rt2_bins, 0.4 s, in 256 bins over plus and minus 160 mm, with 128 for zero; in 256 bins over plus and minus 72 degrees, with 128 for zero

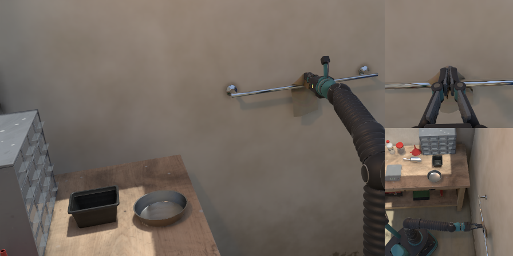R 461 -522 1118, 70 -71 2, -71 -70 0, 3. Camera -81 1003 1584, 55 -75 -38, -83 -56 -9

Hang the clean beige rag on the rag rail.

0 116 140 102 129 129 128 251
